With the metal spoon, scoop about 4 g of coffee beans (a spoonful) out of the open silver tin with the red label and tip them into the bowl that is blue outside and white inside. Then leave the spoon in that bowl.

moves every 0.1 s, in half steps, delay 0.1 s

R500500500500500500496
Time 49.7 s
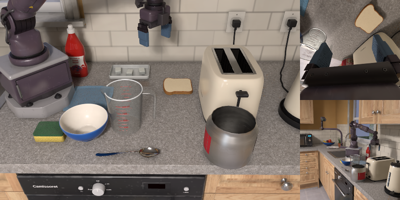C536 R503598469500600500572500569094e445526427

R504502484500490500500
R509504457498476502493
R513506435496464504500
R519506420494454503496
R524508414494448503500e498528466
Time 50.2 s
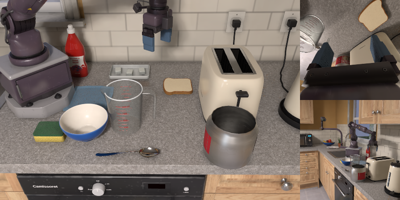C536 R506599456499600497552503585082e444529422

R526506414494446503496e500530466
R525506416494444503500e499528472
R527506419492444501496e500524478
R531506423492446501500e502524482
R530504425492446499496e502524482
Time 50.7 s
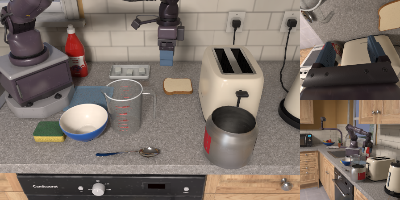C536 R514601433499600490503510599074e444537414

R532504427492444499500e502524484
R534506431492444499496e506526487
R536506434492446497500e505526489
R537504436492446495496e505526491
R539504440492444495500e507528491
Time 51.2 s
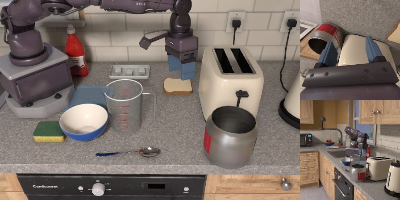C536 R523602414508599485453517587062e445544411

R539506442494444495496
R540506444494444495500
R542506446495444493496
R544508453495446493500
R543512456495448493496
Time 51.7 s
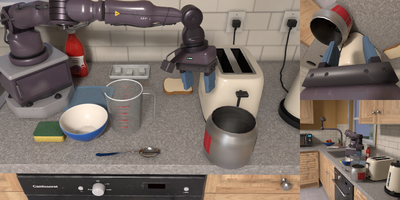C536 R533604400519597487419523555054e448552410

R538520464497454494500
R531526471499462494500
R520522484498476496500
R509510495
R502502500
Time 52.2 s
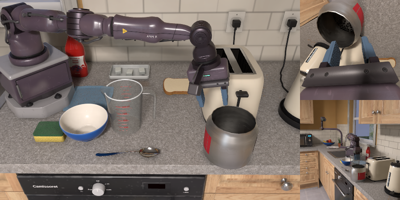C536 R541609392527596493407528525050e456562415

R500500500500500500500
hold
R500500502500500500496
R500514500
R500534498
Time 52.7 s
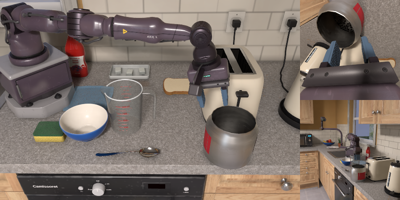C536 R541610392527596493407528525046e456563415

R500546498
R500542500
R500538500
R500534500
R500524500
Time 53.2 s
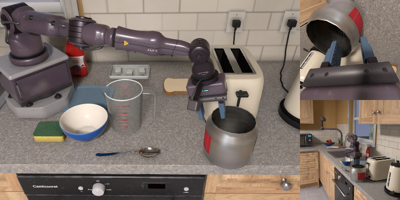C536 R541621392527596493407527525046e456568415

hold
hold
R500500500500500500476
hold
hold
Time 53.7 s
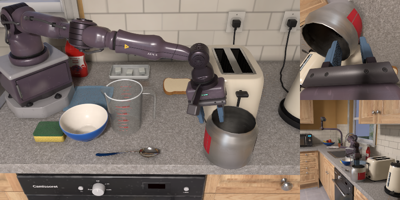C536 R541622392527596493407528525032e456569415

hold
R496500502502500504500
R481500504504500517500
R469500509507500527500
R463500510507500527500
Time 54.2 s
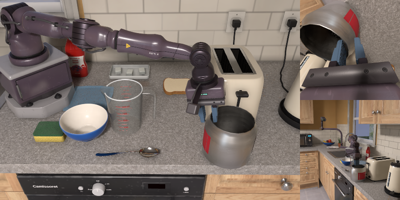C536 R539622392519598495405519525022e457569417

R460500512506500521500
R461500510504500519500
R465500508504500517500
R479498506
Re497504494
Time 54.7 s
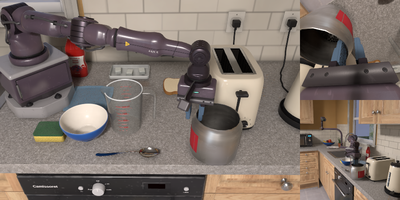C536 R529622395501600500403501526022e457568416

hold
R500502500500500502478
hold
hold
hold
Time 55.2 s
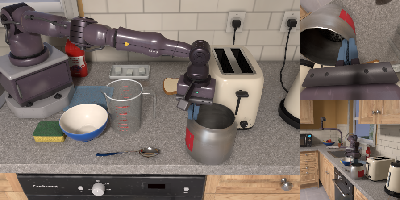C536 R529622395500600500403500526002e457568416

hold
hold
hold
R492500499500488498500
R482498500500478498500e473492467
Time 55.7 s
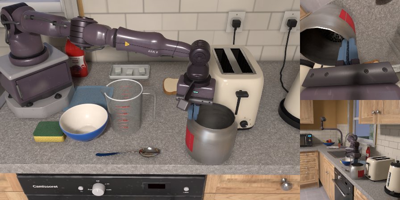C536 R528622395500600500402500522002e455567414

R478498498500470500500
R478498498502464500500
R478498496500462500500
R483498494500460500500
R485498492500460500500
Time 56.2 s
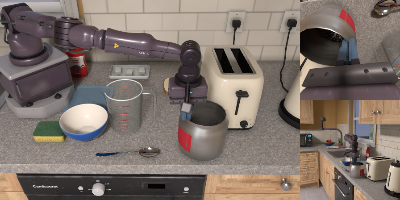C536 R523622394500600500400500492002e449565407

R487498492500462500500
R491500493500462500500
R491500491500462500500
R493500493500460500500e491508491
R495498493500460500500
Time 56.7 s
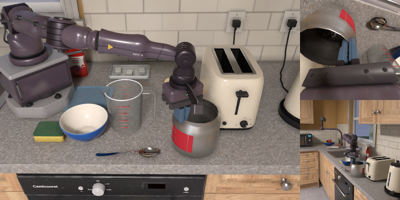C536 R519622392500600500410500456002e446564404

R497500494500462500500
R498498496500462500500
R500500496500462500500
R500500496500462500500
R502500498500460500500
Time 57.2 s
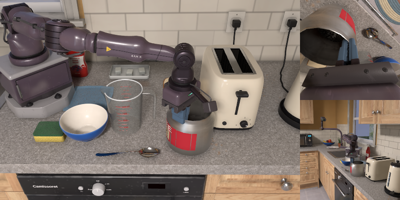C536 R519622391500600500435500424002e445565403

R502500498500462500500
R502500498500468500500
R502500498500474500500
R500500498500486500500
R500500500500496500500
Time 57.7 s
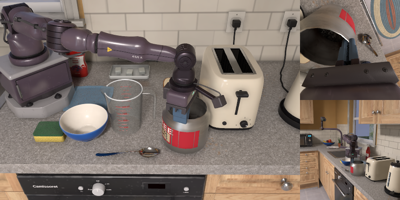C536 R519622390500600500458500409002e446565404

hold
R500500500
hold
R500500500500500500533
hold
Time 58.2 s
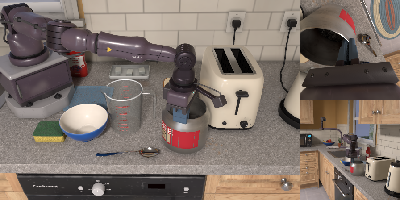C536 R519622390500600500458500409010e446565404

hold
hold
R500498500
R500484500
R498468500500504500505
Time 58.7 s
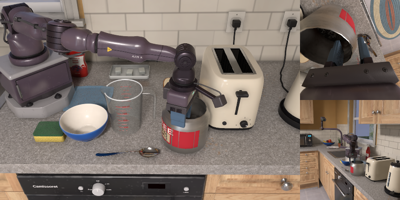C536 R519621390500600500458500409035e446565404

R486456498500518500500e483480490
R474452497500536500500
R462468498500556500500
R452490497500570500500
R446506496500578500500e447482470
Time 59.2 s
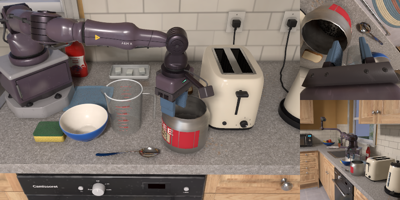C536 R511612390500600500426500433040e437557398

R446512496502580500500e449488472
R448518496502578500500e452488477
R448520494500578500500e454486481
R446522496500580500500e454484483
R446524496500580500500e455484487
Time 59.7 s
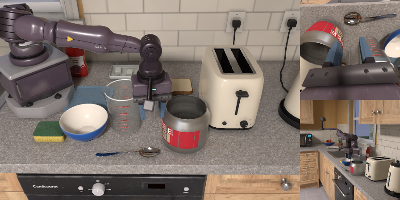C536 R496617389501600500400501502040e422553392

R446526496502578502500e459486489
R446526496502578502500e461486492
R448526494500580500500e460486494
R446528494500580500500e462486496
R446528496500578500500e464486496
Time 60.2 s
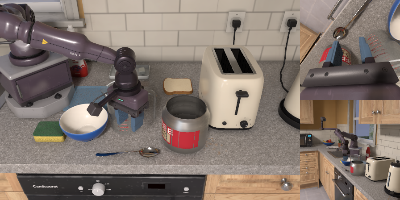C536 R482624387500600500429500570040e411549389

R448530496500578500500e466486498
R448534496500578500500e470488499
R450536496500574500500e474492499
R458538497502562500500
R468538496500548500500
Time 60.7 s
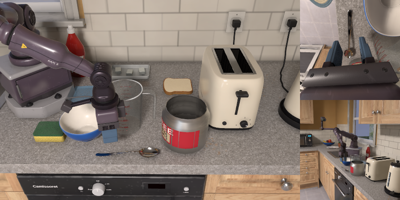C536 R468634386500600500490500600040e403546389

R482526498500526502500
hold
hold
hold
R518524500500500500490
R532550500500502500486
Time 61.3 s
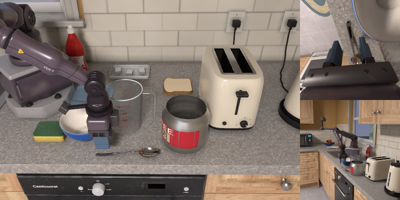C536 R466637386500600500502500600040e403547389

R524556501e529544491
R508548499
R500536500
R498524500
R500510500
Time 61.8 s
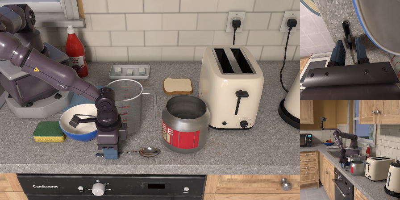C536 R470650386500600500503500600026e410557387

R500502500500500500497
hold
R500500500500500500477
hold
hold
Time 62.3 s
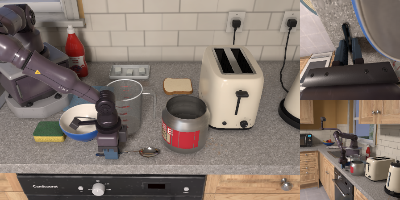C536 R470651386500600500503500600011e410557387

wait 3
R512500499
R524500499
R528500499
R526500501500500498512
R518500500
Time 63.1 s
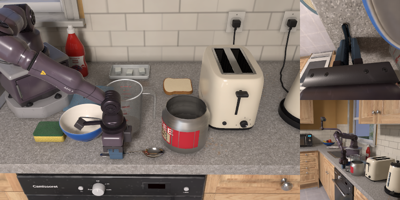C536 R475651386499600500503500600011e415559388

hold
hold
hold
hold
hold
hold
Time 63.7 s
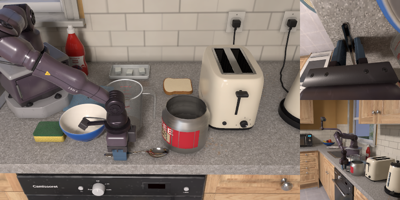C536 R476651386500600500503500600023e415559388

R488498501
R476498501
R470500501
R472502499
R484504500e486504496
R496506500
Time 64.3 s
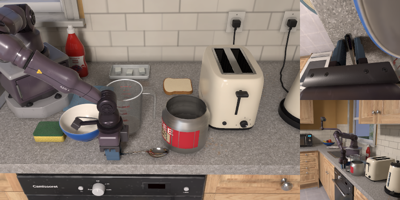C536 R470651386500600500503500600023e410557387

R500506500
hold
R500504500500498500478
hold
R500504500500500500500
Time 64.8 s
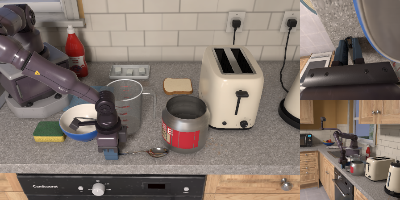C536 R470651386500600500502500600012e410557387

hold
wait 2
R498472498500498502500
R495436493500494502500
R490408483500482504500e469448509
R483396474499470508500e465450510
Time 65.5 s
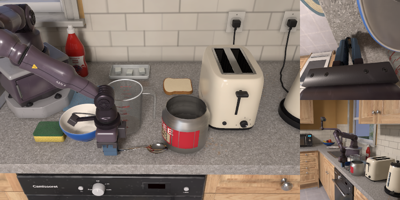C536 R470645385499600500500500600012e409553388

R485398468499458510500
R494408467499450510500
R507424473497446510500
R518438480495446509500
R533446492495444509500e527492507
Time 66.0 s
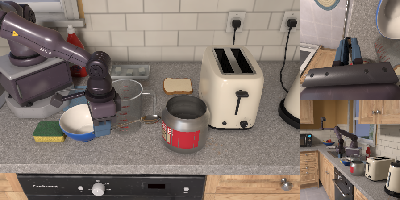C536 R467619378492600496460500592012e403541391

R548452503493444509500e537496508
R559460515491446509500e549496513
R570462526491446507500e557494516
R578464539491444507500e562496521
R587466550489444505500e567498528
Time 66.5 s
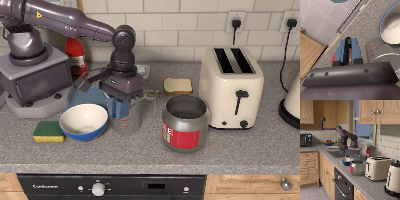C536 R481606380488598484419500559012e415539394

R592468559488448503500e571498532
R593470567488450503500e570502538
R591474572490454503500e570504542
R588478576490456501500e567506546
R584480578490460499500e563508547
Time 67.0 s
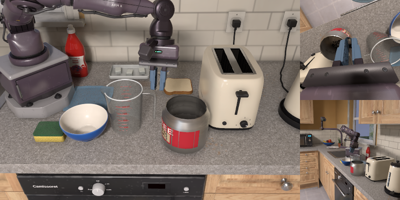C536 R509597399496595468400499509012e438540407

R580482579492464499500
R567486570494470499500
R550488554494476497500
R527494529
R507498509500496500500
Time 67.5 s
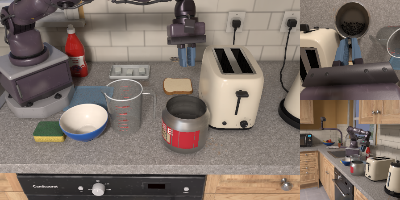C536 R526593417507592461402500480012e450541418

hold
hold
hold
hold
R496484467490506497500
R491468433476514495500
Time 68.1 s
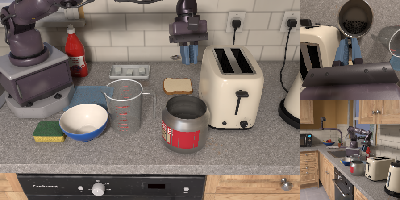C536 R527593417507592462402500480012e450541418

R490456412466518494500e490486499
R488454408458520495500e496488504
R490458412452520497500e503492510
R492470427446516498500
R494496447444514500500
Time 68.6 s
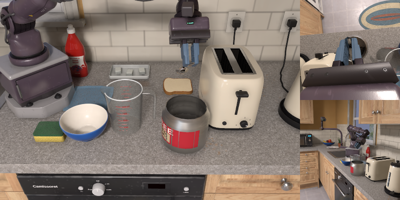C536 R524581393502570429400500498012e449538420

R498524466446510500500
R500556484454508501500
R502578500464504502500
R501584506473502503500e533562512
R501580508484500502500e525560507
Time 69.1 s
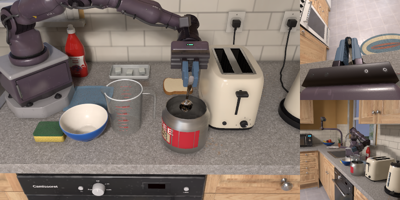C536 R523591386495535407400500505012e456546424

R499570506492500501500e517550506
R500560504496500500500
R500548502
R500538502
R500522500
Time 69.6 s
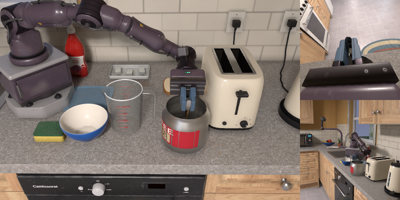C536 R523610388495527404400500506012e461559426

hold
hold
hold
hold
R500514514518500500500
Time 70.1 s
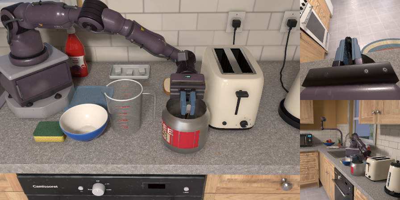C536 R523612387495527404400500506012e462561426

R501520528530500499500
R502516551522500498500
R503508561512500499500
R503512530516500500500e498502496
R500520486526500499500
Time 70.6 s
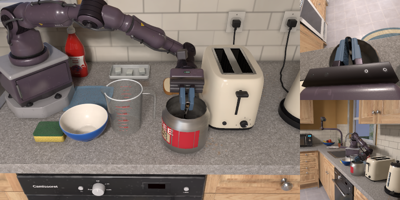C536 R524615397495541409400500506012e462559427

R498526464534500498500
R498526460536500498500
R497516457536500498500
R497504457538500498500
R497504457538500498500
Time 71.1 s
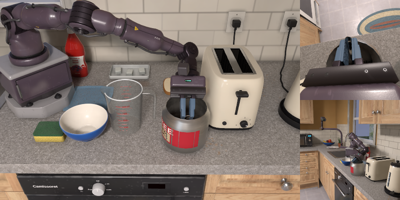C536 R524620388496569428400500506012e455559416

R496502461534500498500
R497496475520500498500
R499488490
R502482498
R502484502
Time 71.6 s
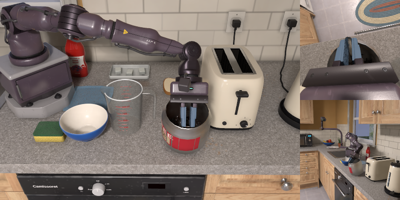C536 R523619381497583444400500506012e452559412

R500486504
R498484500498500500500
R499476488502500500500
R499466476506500501500
R499450474e491490493
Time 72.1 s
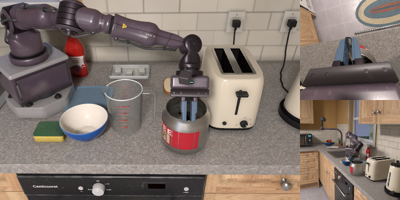C536 R523614381497583444400500506012e452556412

R499438476502500498500
R498438482502500500500
R499444488504500500500
R501460494504500500500
R501476494504500498500
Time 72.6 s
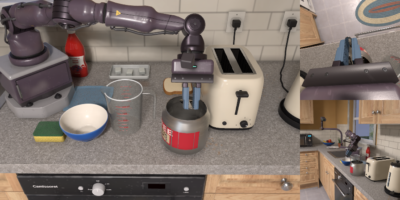C536 R523599375497585447400500506012e450552412

R500490498
hold
R500500500
hold
hold
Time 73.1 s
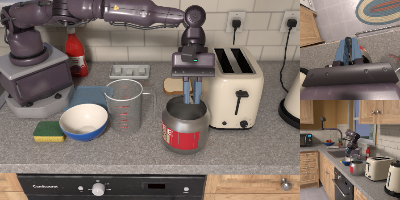C536 R523596374497586449400500506012e450551412

R491504487514500500500
R481508474526500499500
R462516466534500498500
R445520466538502498500
R423522467532502498500e428502438
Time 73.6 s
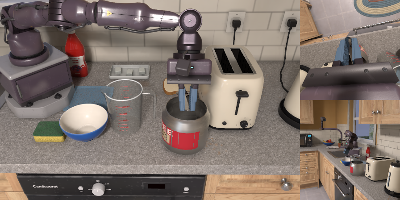C536 R517598368498594467400500506012e444553405

R406524475524502499500
R397524483516504500500
R397522487510504499500
R396522490508504499500e395486464
R396522492506506501500e398490475
